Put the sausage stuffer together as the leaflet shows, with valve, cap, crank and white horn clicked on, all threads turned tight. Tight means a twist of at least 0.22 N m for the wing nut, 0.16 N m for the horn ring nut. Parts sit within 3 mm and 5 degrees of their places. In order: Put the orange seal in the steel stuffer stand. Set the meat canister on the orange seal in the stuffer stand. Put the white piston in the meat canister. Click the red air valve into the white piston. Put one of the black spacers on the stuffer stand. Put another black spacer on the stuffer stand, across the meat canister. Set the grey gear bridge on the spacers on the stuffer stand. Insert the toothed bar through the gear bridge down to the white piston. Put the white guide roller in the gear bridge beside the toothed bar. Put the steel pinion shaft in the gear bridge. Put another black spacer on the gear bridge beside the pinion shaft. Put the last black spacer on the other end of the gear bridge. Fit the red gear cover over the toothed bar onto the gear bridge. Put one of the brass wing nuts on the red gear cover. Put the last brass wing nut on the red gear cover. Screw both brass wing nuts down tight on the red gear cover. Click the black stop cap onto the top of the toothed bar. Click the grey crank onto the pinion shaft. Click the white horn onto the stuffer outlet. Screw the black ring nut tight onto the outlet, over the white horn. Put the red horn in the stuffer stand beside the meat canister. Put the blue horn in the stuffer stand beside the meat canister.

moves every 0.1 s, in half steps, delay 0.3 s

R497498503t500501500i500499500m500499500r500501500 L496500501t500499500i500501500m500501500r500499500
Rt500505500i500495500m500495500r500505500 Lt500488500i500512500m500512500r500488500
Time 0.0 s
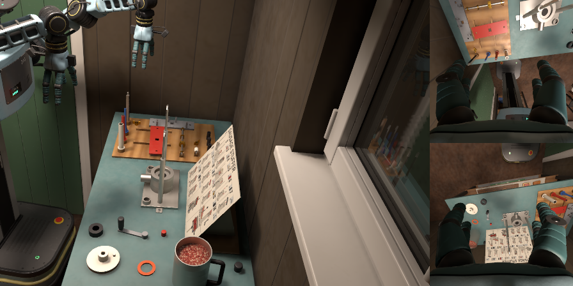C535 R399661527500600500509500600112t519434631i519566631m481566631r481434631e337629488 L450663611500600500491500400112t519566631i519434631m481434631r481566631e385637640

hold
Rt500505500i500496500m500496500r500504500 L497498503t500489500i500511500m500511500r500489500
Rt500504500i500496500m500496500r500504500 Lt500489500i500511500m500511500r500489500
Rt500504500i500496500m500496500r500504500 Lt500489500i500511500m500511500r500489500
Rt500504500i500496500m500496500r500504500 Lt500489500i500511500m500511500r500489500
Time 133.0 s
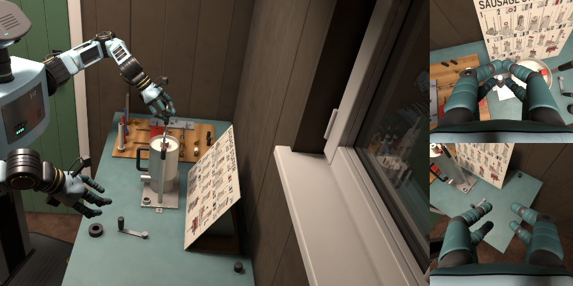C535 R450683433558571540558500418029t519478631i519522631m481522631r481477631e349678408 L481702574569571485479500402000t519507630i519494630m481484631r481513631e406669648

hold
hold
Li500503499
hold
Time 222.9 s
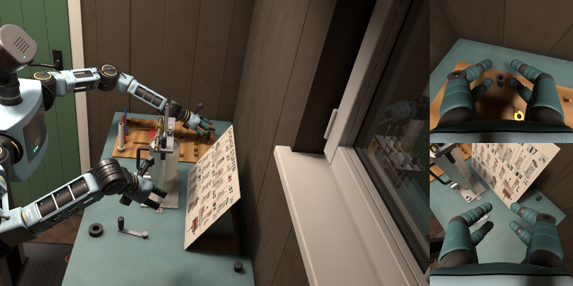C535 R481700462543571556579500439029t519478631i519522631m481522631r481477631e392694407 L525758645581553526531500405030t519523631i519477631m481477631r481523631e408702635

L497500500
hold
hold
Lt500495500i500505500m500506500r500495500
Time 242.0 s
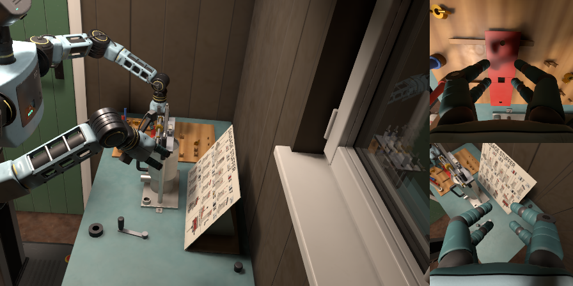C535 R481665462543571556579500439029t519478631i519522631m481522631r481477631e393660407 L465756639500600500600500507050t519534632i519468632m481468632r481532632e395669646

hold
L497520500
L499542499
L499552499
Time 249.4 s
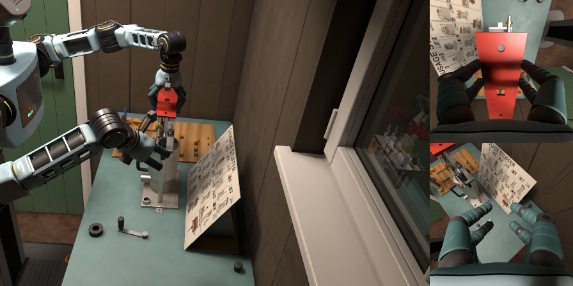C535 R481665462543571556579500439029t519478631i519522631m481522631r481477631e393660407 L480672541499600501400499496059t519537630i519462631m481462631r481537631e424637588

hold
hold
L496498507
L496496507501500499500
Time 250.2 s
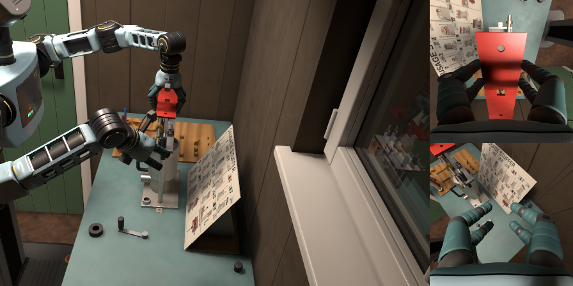C535 R481665462543571556579500439029t519478631i519522631m481522631r481477631e393660407 L480672541499600501400499496059t519537630i519462631m481462631r481537631e424637588

L497500500501498496500
L497500500
L496500501500500497500
L497506503
L497514503
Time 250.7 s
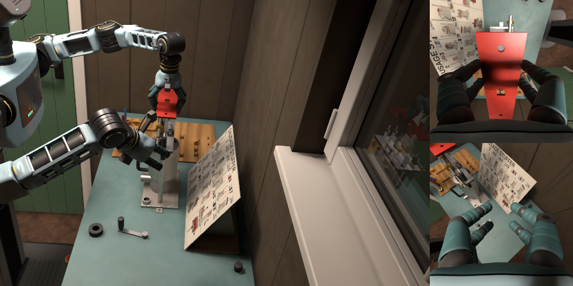C535 R481665462543571556579500439029t519478631i519522631m481522631r481477631e393660407 L480673541500600502400500495059t519537630i519462631m481462631r481537631e424637589

L497524503
L497530503
L496544504
L494556503
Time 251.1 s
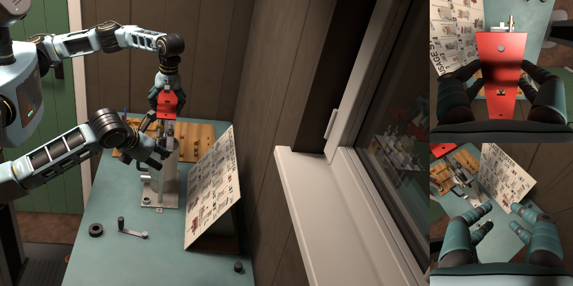C535 R481665462543571556579500439029t519478631i519522631m481522631r481477631e393660407 L480674541501600502400501495059t519537630i519462631m481462631r481537631e424637589

L496560501
L497556503
L497546503
L496532501t500466490m500552476
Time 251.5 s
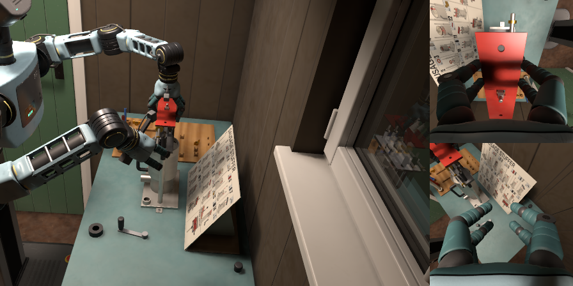C535 R481665462543571556579500439029t519478631i519522631m481522631r481477631e393660407 L480682541501600502400501495059t519537630i519462631m481462631r481537631e425640592

L494518503
hold
hold
hold
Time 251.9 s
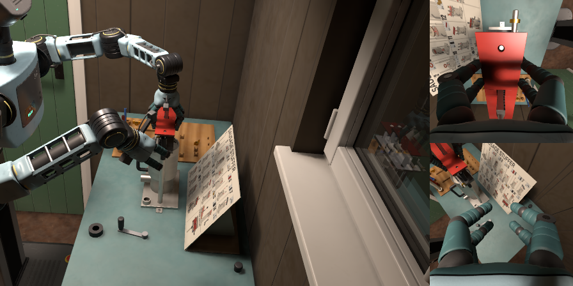C535 R481665462543571556579500439029t519478631i519522631m481522631r481477631e393660407 L480690541501600502400501495059t519537630i519462631m481462631r481537631e426644594

hold
hold
L497498500
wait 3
L497506503500500500500
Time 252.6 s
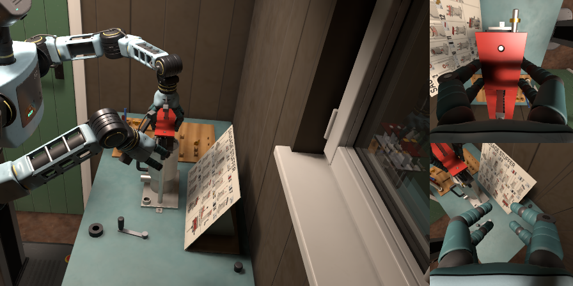C535 R481665462543571556579500439029t519478631i519522631m481522631r481477631e393660407 L480691541501600502400501495059t519537630i519462631m481462631r481537631e426644594

L497516503499500501500
L499518504
L500512503
L499504501
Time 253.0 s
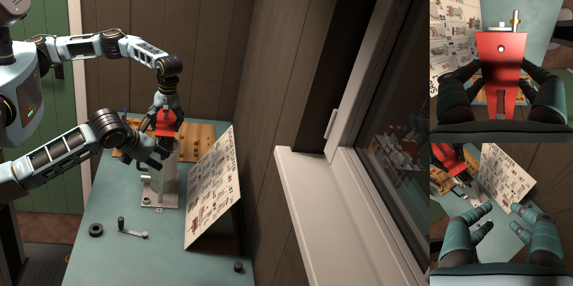C535 R481665462543571556579500439029t519478631i519522631m481522631r481477631e393660407 L480691540501600501400501495059t519537630i519462631m481462631r481537631e426645594

L496500499
L494500500
L493500501
L493498504
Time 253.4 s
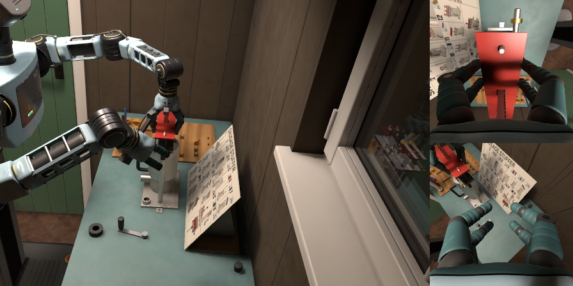C535 R481665462543571556579500439029t519478631i519522631m481522631r481477631e393660407 L481693541500600501400500495059t519537630i519462631m481462631r481537631e426646594

L494498506
L497498506
L500500506
L500502503
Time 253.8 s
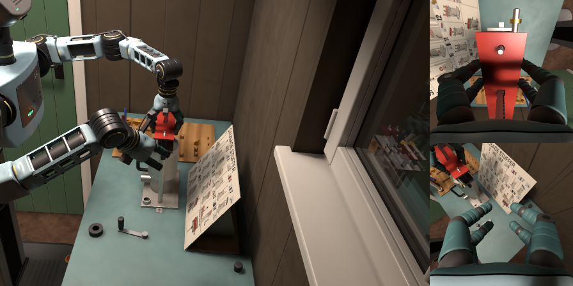C535 R481665462543571556579500439029t519478631i519522631m481522631r481477631e393660407 L480694540500600501400500495059t519537630i519462631m481462631r481537631e426646595

L497504500
hold
hold
hold
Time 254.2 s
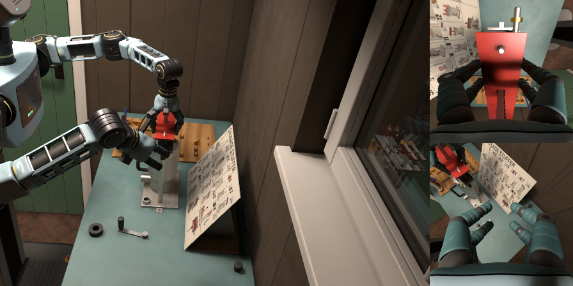C535 R481665462543571556579500439029t519478631i519522631m481522631r481477631e393660407 L481694541500600501400500495059t519537630i519462631m481462631r481537631e426646595

L497500503t500474494i501542485m501542485r501459486
Lt500491499i500515498m500515498r500485498
Lt500501500i500499500m500499500r500501500
Lt500503500i500497500m500497500r500503500
Lt500505500i500496500m500496500r500505500
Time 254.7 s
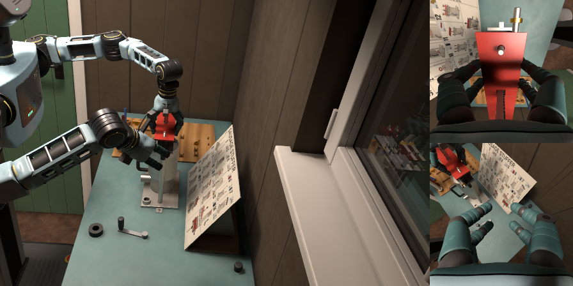C535 R481665462543571556579500439029t519478631i519522631m481522631r481477631e393660407 L480695541500600501400500495059t519537630i519462631m481462631r481537631e426647595

Lt500510500i500491500m500491500r500509500
Lt500508500i500492500m500492500
Lt500504500i500496500m500496500r500505500
hold
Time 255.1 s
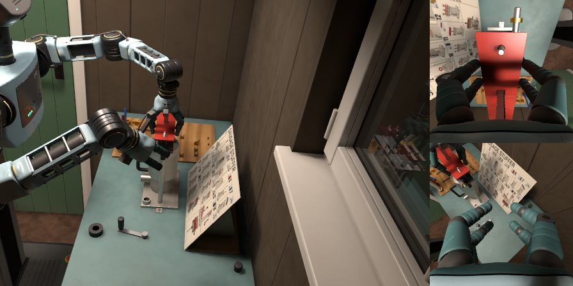C535 R481665462543571556579500439029t519478631i519522631m481522631r481477631e393660407 L480695541500600501400500495067t519541630i519458631m481458631r481541631e426647595

Li500501500m500501500
L496496501
L496480501
L496464501
L497464503
hold
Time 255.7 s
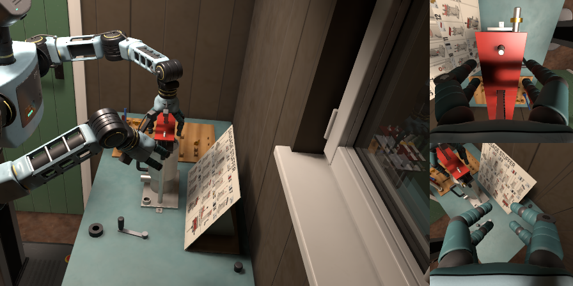C535 R481665462543571556579500439029t519478631i519522631m481522631r481477631e393660407 L480695541500600501400500495079t519547630i519452631m481452631r481547631e426647595

hold
hold
hold
L499490533499500499500t500493501i500506500m500506500r500494500
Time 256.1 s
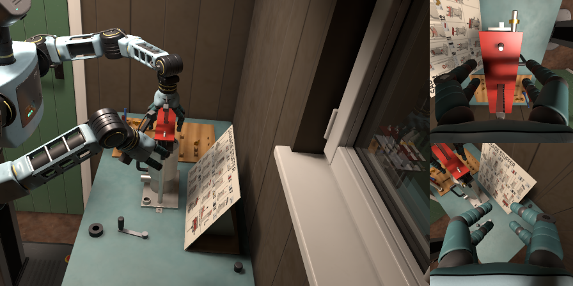C535 R481665462543571556579500439029t519478631i519522631m481522631r481477631e393660407 L480690541500600501400500495079t519547630i519453631m481453631r481547631e426645594

L498480565496498499500t500486501i500512500m500512500r500488500
L498472608493494496500i500512500m500512500r500488500
L497470637490490496500t500488500i500512500m500512500r500488500
L496474656489486494500t500488500i500512500m500512500r500488500e457496623
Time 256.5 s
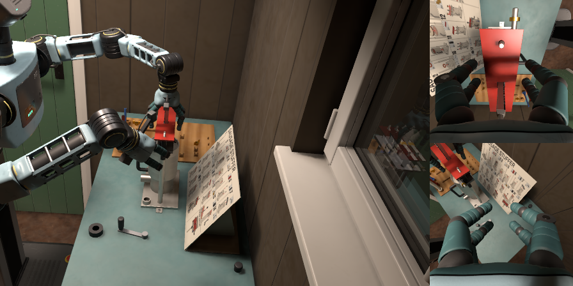C535 R481665462543571556579500439029t519478631i519522631m481522631r481477631e393660407 L481689543501600501400501495073t519544631i519455631m481455631r481545631e426644595

L495482663487480493500t500493500i500512500m500512500r500488500
L495500663484468490500t500494500i500505500m500505500r500495500
L495520660484458487500t500497500i500505500m500505500r500495500
L500546651481446485500t500495499i500506499m500506499r500494499
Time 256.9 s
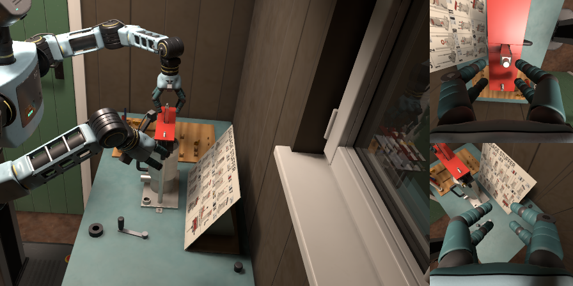C535 R481665462543571556580500439029t519478631i519522631m481522631r481477631e393660407 L481685564504600495401503489042t519528631i519469631m481469631r481530631e421644613

L507572641479436482500t500487496i500519494m500519494r500481494
L517594623476426479500t499500500i500502500m500502500r500498500
L525612606474420478500r500503501
L533624586473420476500t500506502
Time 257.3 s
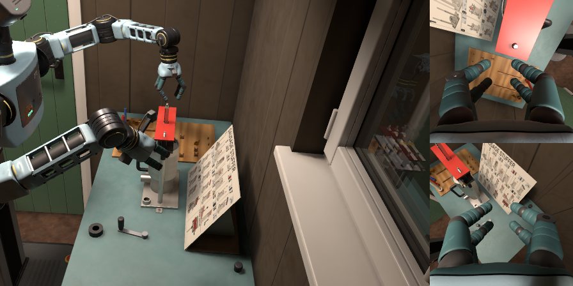C535 R481665462543571556580500439029t519478631i519522631m481522631r481477631e393660407 L481689590514598487407509464030t519522631i519477631m481477631r481523631e409647633

L540634573473420473500e462548530
L547638563474422472500e476544516
L553640557476424471500
L557638553477426469500
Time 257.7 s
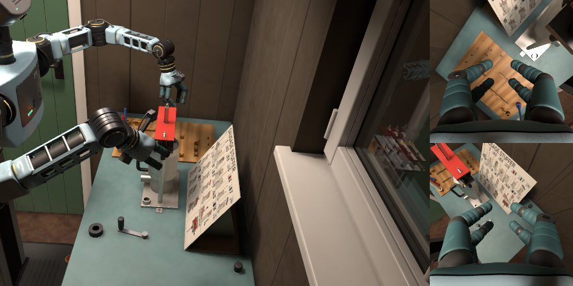C535 R481665462543571556579500439029t519478631i519522631m481522631r481477631e393660407 L486707607533593484433511426028t518523631i519478631m481478631r481522631e397657645

L559638552478430468500
L560634553483434466500
L557628556486438466500
L546606553493450470500
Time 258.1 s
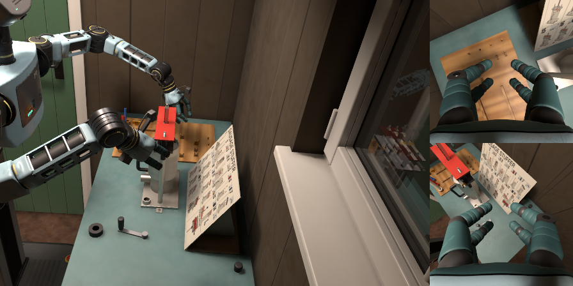C535 R481665462543571556579500439029t519478631i519522631m481522631r481477631e393660407 L496731618553584491473506404029t519523631i519477631m481477631r481523631e395664646

L532580545496464476500
L516548530500478486500
hold
L501508504
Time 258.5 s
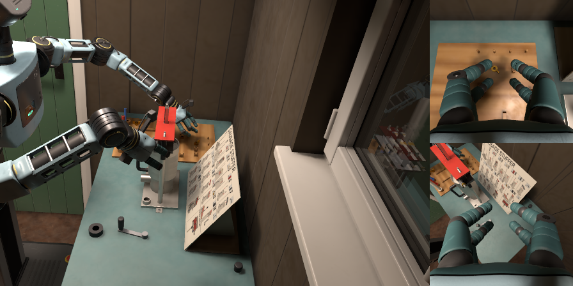C535 R481665462543571556579500439029t519478631i519522631m481522631r481477631e393660407 L505750628567574505507500400029t519523631i519477631m481477631r481523631e400675641

hold
hold
hold
hold
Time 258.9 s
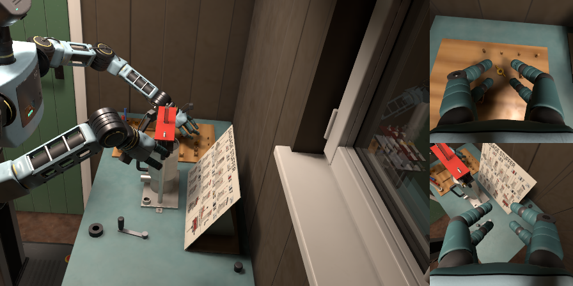C535 R481665462543571556579500439029t519478631i519522631m481522631r481477631e393660407 L507755631570571510514500401029t519523631i519477631m481477631r481523631e401680638

L499498499
L500498497
hold
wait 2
L513516504500498497500
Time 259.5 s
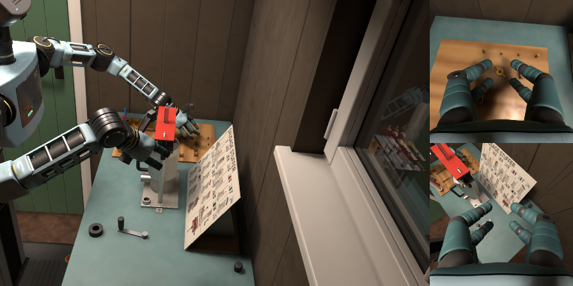C535 R481665462543571556579500439029t519478631i519522631m481522631r481477631e393660407 L507755630570571510514500401029t519523631i519477631m481477631r481523631e402680638

L526534508500496497500
L530544510
L528542508500496500500
L521536507
L517532505
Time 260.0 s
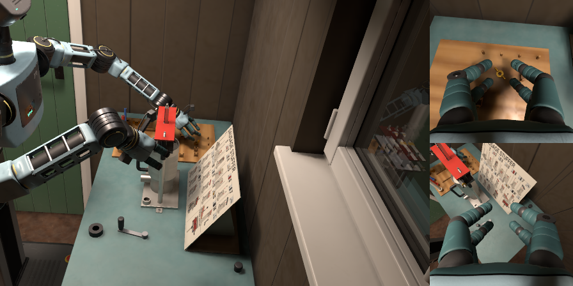C535 R481665462543571556579500439029t519478631i519522631m481522631r481477631e393660407 L509757631570570510515500401029t519523631i519477631m481477631r481523631e404682636

L510520501
hold
hold
hold
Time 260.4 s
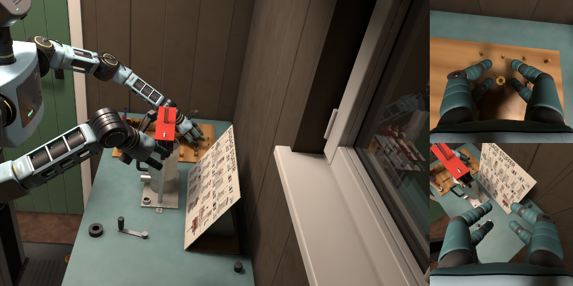C535 R481665462543571556579500439029t519478631i519522631m481522631r481477631e393660407 L514764632570571511516500401029t519523631i519477631m481477631r481523631e409686628

hold
hold
hold
L494498500
hold
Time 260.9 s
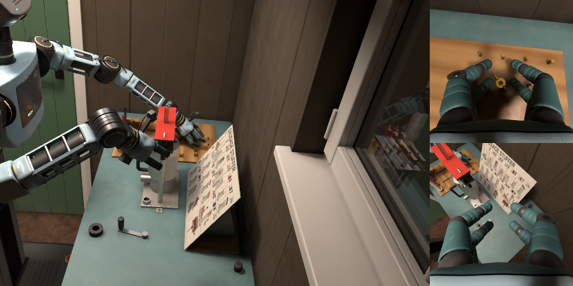C535 R481665462543571556579500439029t519478631i519522631m481522631r481477631e393660407 L515766632570570511516500401029t519523631i519477631m481477631r481523631e410687626

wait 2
Lt500494500i500505500m500505500r500495500
hold
Lt500494500i500505500m500505500r500495500
L494498500t500494500i500505500m500505500r500495500
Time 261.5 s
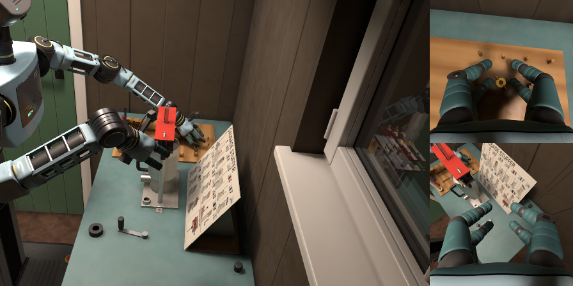C535 R481665462543571556579500439029t519478631i519522631m481522631r481477631e393660407 L514766632570570511516500401029t519523631i519477631m481477631r481523631e410687626

Lt500494500i500505500m500505500r500495500
Lt500494500i500505500m500505500r500495500
Lt500494500i500505500m500501500r500499500
Lt500494500i500505500m500500499
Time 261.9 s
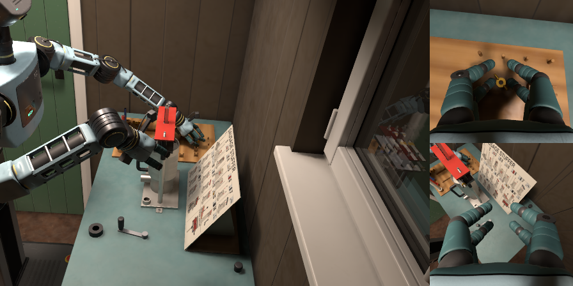C535 R481665462543571556579500439029t519478631i519522631m481522631r481477631e393660407 L514766632570570511516500401017t519516631i519483631m481483631r481518631e410687626

Lt500494500i500505500
Li500505500
Li500505500
L497488500t500498499i500502499m500501500r500497499
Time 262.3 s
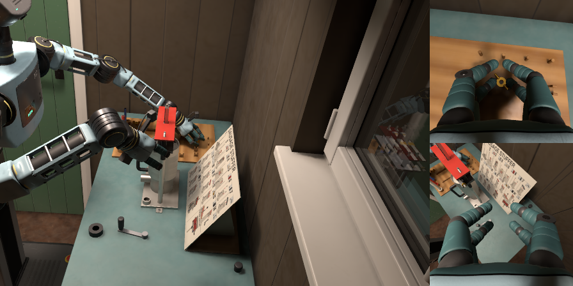C535 R481665462543571556579500439029t519478631i519522631m481522631r481477631e393660407 L514765632570570511516500401004t519508631i519488631m481484631r481516632e410687626

L497476500t500494497i500507496m500507498r500491497
L497460500t500496498i500505497m500505499r500494498
L496452499t500496498r500494498
L494462500
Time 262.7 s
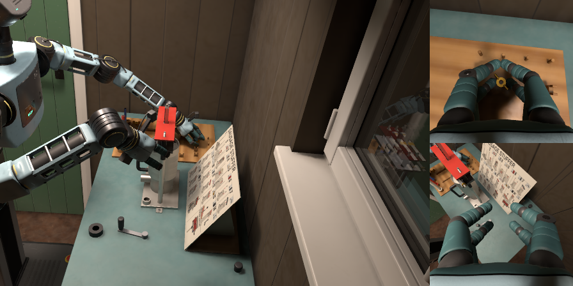C535 R481665462543571556579500439029t519478631i519522631m481522631r481477631e393660407 L514765632570571511516500401000t519505632i519492632m481484631r481516631e410687626

hold
Lm500505498
Li500504498
Lt500497498
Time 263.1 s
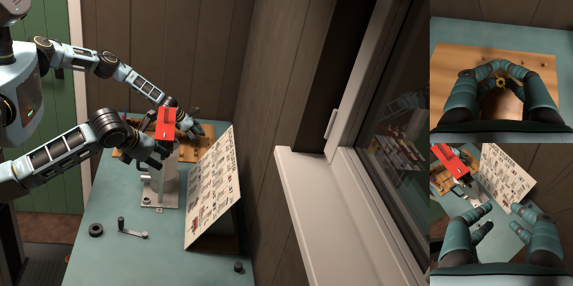C535 R481665462543571556579500439029t519478631i519522631m481522631r481477631e393660407 L514759632570570512517500401000t519504631i519492631m481484631r481514631e408683631

hold
L496484490500502500500t500498499
L494458475
L494426455500506500500
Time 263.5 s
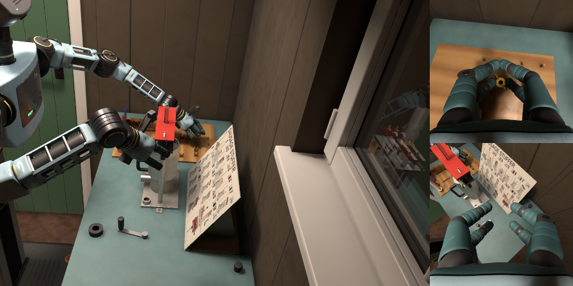C535 R481665462543571556579500439029t519478631i519522631m481522631r481477631e393660407 L514758632570570511516500401000t519504630i519491631m481484631r481514631e408683631

L492396436501508499500e489448531
L492378422501510501500
L493368412501512501500
L495368405500514500500
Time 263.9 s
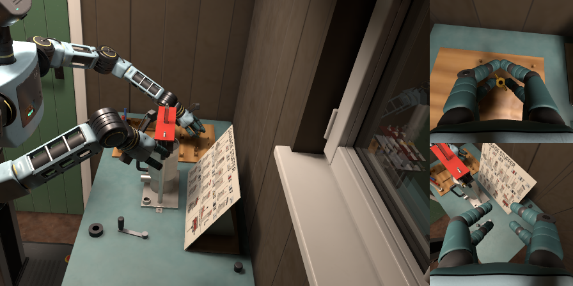C535 R481665462543571556579500439029t519478631i519522631m481522631r481477631e393660407 L514751628570570510515500401000t519504631i519491631m481484631r481514631e407680634

L493370401500516500500
L492372400500516500500
L489374397500516500500
L486376391499518499500t500498499
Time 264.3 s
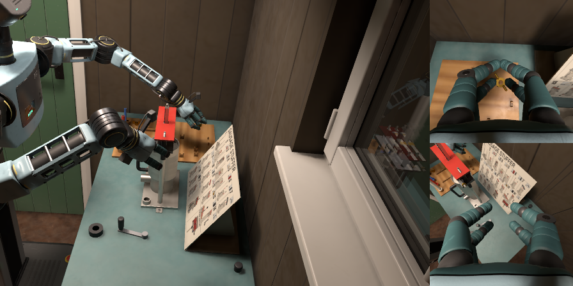C535 R481665462543571556579500439029t519478631i519522631m481522631r481477631e393660407 L513730613571570506508501400000t519504631i519491631m481484631r481514631e405671638

L483378388499516499500
Re504502501 L479382387499516499500i500503499e525454474
L473386384499514499500e529452467
L466392383499514499500
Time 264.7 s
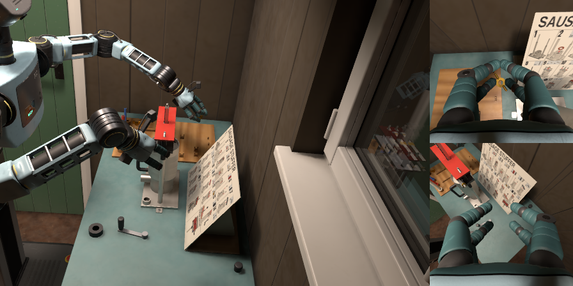C535 R481665462543571556579500439029t519478631i519522631m481522631r481477631e393660407 L512709596572570500499501400000t519504631i519491631m481484631r481514631e407664637

L459396382499512499500
L454402379497510500500
L446408378
L438420375499504499500
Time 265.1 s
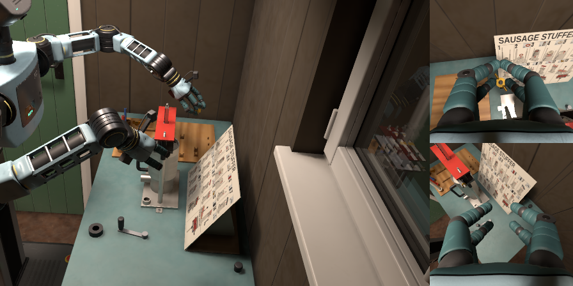C535 R481665462543571556579500439029t519478631i519522631m481522631r481477631e393660407 L508691577572569494491500400000t519504631i519491631m481484631r481514631e411656633

L428432373497502497500
L417452376497500497500
L410474384497500497500
L410502398497500497500e521480445
